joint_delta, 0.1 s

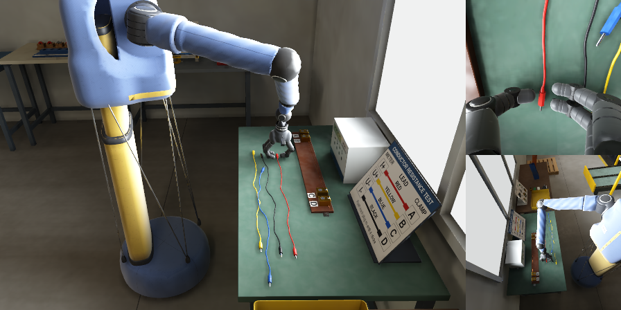R joints 80 35 -124 99 -45 -8 -19, 654 -171 10, -4 15 -99, -98 18 7, 26, tips 0 -25 159, 15 24 160, -15 24 160. Torso joints 927. Base. Camera 100 -1806 1066, 16 84 -52, 98 -21 -3

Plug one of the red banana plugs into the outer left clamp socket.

R499500500500502497499501t500500500i500501500m500501500 B500500500
